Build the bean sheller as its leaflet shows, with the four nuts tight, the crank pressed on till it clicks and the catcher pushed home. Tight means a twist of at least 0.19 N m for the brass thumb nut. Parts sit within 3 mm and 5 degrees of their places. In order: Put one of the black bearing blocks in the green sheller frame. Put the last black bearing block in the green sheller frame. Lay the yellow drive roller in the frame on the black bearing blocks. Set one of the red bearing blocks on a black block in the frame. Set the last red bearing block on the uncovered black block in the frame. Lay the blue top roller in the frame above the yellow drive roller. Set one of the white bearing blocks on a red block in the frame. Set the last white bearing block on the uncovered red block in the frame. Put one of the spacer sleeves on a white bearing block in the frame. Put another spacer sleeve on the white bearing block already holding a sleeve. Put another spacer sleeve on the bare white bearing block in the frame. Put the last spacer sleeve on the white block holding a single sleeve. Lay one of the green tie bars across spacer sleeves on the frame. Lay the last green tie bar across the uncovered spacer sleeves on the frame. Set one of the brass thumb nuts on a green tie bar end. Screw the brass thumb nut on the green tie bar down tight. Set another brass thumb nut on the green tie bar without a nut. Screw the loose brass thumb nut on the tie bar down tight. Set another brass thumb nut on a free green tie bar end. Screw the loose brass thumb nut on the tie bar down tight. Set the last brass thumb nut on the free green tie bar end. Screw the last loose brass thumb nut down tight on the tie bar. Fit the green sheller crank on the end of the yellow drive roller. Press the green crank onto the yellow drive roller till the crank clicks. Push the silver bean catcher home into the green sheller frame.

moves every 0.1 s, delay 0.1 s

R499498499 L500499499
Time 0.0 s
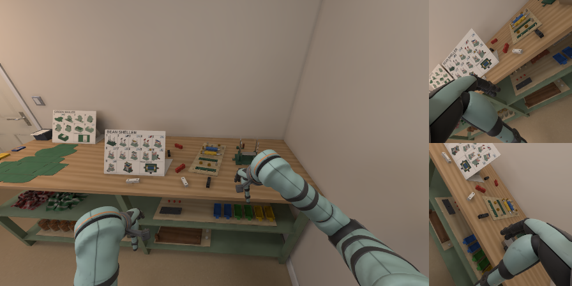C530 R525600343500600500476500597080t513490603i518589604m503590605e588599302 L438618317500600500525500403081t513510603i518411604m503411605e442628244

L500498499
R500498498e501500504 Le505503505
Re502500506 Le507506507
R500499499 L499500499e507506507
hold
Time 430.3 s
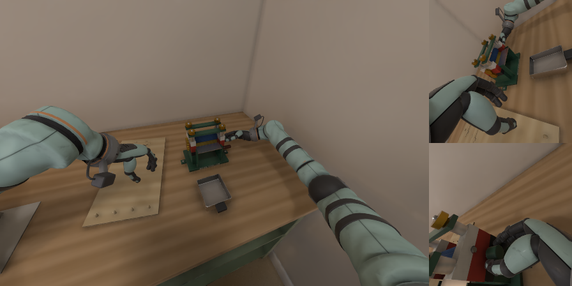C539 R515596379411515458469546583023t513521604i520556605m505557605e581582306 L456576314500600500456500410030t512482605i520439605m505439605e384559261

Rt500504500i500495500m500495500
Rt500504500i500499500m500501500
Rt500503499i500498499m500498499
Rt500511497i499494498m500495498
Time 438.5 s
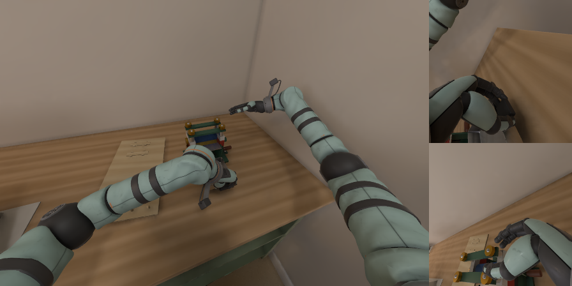C539 R522564383411515458469546583037t513514604i520564606m506565605e583565311 L511604324492597522407500464026t513479604i521441605m505441605e428581281

L491502519
L490501522
L489501524t502472489
L489501526
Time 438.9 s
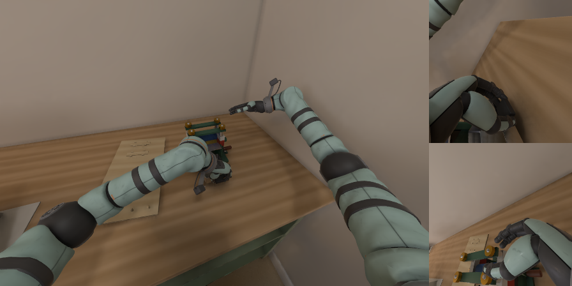C539 R522564383411515458469546583037t513514604i520564606m506565605e584565310 L508606333493598519407500464026t513479604i521441605m505441605e428580281

L489500527
L489500525
L490501521
L494499512
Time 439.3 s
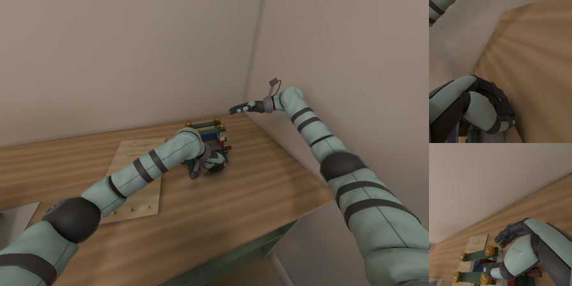C539 R522564383411515458469546583037t513514604i520564606m506565605e584565310 L503607345493598519406500465026t513479604i521441605m505441605e430578282

L497498503
L499498499
hold
L499499500
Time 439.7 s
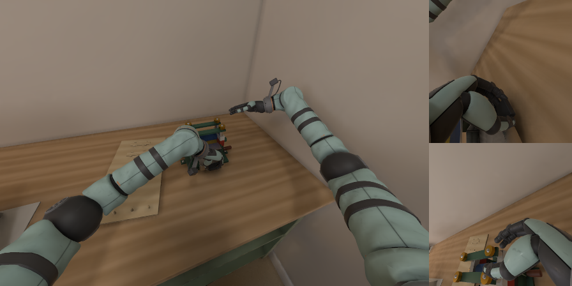C539 R522563383411515458469546583037t513514604i520564606m506565605e584565310 L502607348493598519407500464026t513479604i521441605m505441605e431577283

L498499505500499500500
L496498509500498500500
L496498509
L496499507
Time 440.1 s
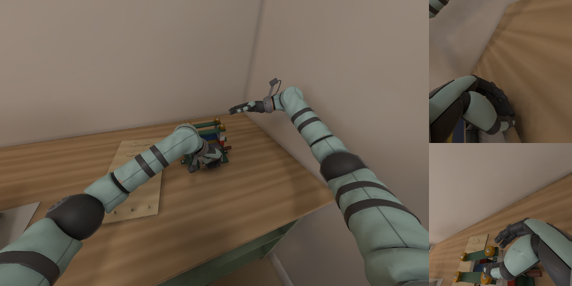C539 R522564383411515458469546583037t513514604i520564606m506565605e584565311 L501607351493598519407500463026t513479604i521441605m505441605e432576284

L497499504
hold
hold
hold
Lt501485496i499508498m500508498
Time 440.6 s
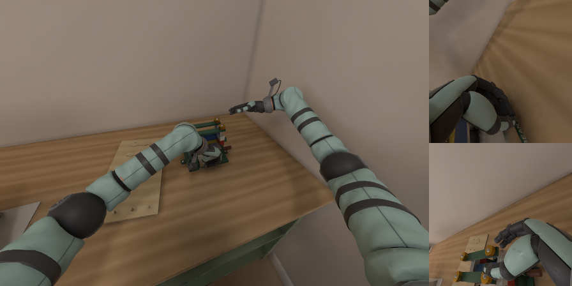C539 R522563383411515458469546583037t513514604i520564606m506565605e583565311 L501607353493598519407500463026t513480604i521441605m505441605e433576284

Lt499500500i500500501m500501500
Lt500501500i500499500m500499500
Lt500501500i500498500m500498500
Lt500501500i500498500m500498500
Lt500502500i500497500m500497500
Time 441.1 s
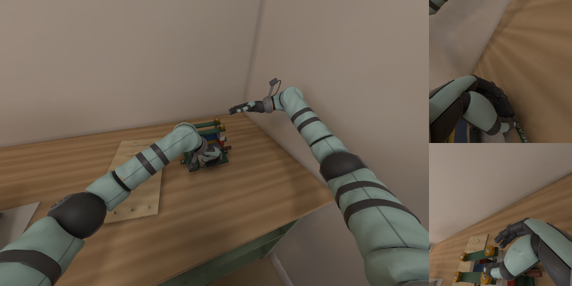C539 R522564383411515458469546583037t513514604i520564606m506565605e583565311 L501607353493598519407500463031t513482605i521439606m505439606e433576284

L499498498t500509500i500492500m500491500
Lt500508500i499494500m500490500
Lt500505500m499491499
hold
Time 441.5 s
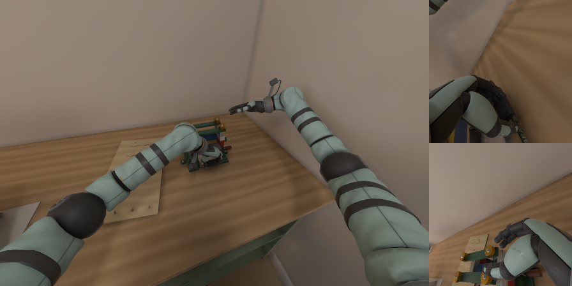C539 R522563383411515458469546583037t513514604i520564606m506565605e584565310 L500607352493598519407500463045t513489605i520432606m506430606e433576284

L501494494
L504485486m500499500
L506475482m500503501
L506465483m501505501
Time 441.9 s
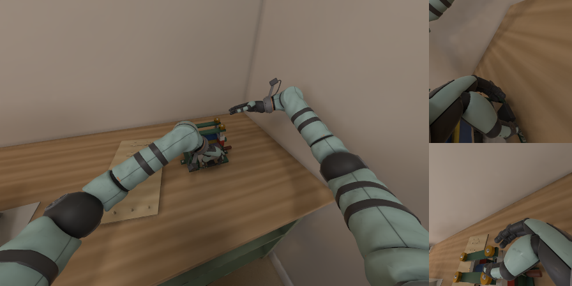C539 R522564382411515457469546583037t513514604i520564606m506565605e584565310 L502603349493598519407500463047t513489605i520432606m505427605e432575284

L503460488
L501461493
L500471497
hold
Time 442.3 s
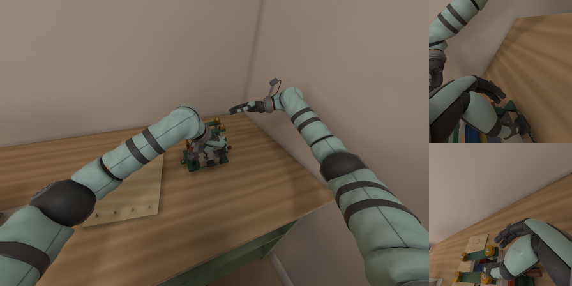C539 R522563383411515458469546583037t513514604i520564606m506565605e584565311 L503588345493598519407500463045t513489605i520432606m506432606e430567286

L499496499
hold
hold
R503488489 L493489490
R507478479 L487479482
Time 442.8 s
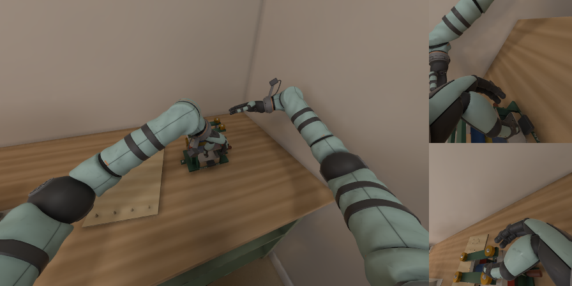C539 R522563383411515458469546583037t513514604i520564606m506565605e584565310 L503586345493598519407500463045t513489605i520432606m506432606e430565286

R509470471 L483470475
R511466468 L481466471
R510469471 L482469473
R508476477 L485476479e486489497
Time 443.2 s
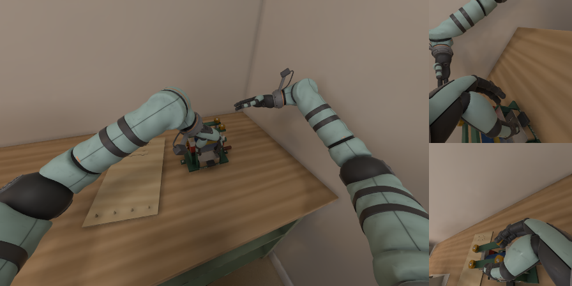C539 R526552372411516458469546583038t513514604i520564606m506565605e595563305 L497575336493598520407501463045t513489605i520432606m506432606e421560285

R504486487 L491486489e494496498
hold
hold
hold
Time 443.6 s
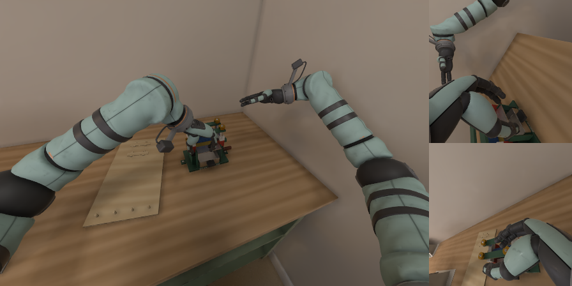C539 R529546367411516458469546583038t513514604i520564606m506565605e600561303 L493569331493598519407501463045t513489605i520432606m506432606e416558285

L499498498
hold
hold
hold
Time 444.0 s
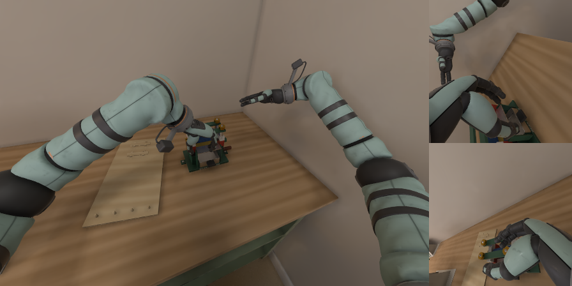C539 R529546366411515458469546583038t513514604i520564606m506565605e600561302 L493569331493598519407500463045t513489605i520432606m506432606e416558284

hold
hold
hold
hold
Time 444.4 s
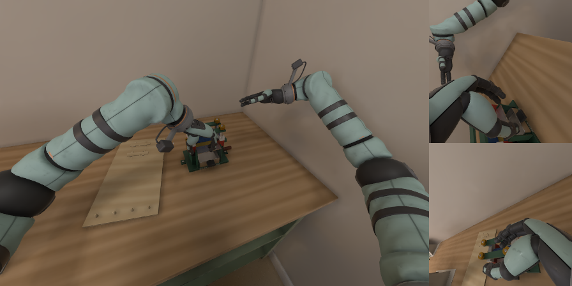C539 R529546366411515458469546583038t513514604i520564606m506565605e600561302 L493569331493598519407500463045t513489605i520432606m506432606e416558284

hold
hold
hold
hold
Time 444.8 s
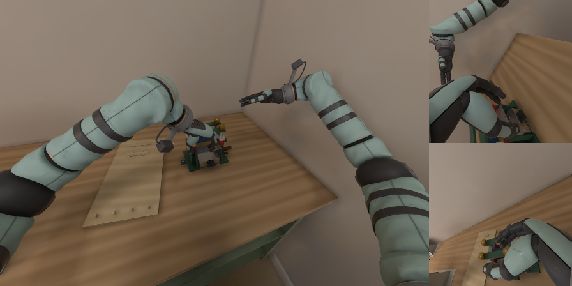C539 R529546366411515458469546583038t513514604i520564606m506565605e600561302 L493569331493598519407500463045t513489605i520432606m506432606e416558284

done
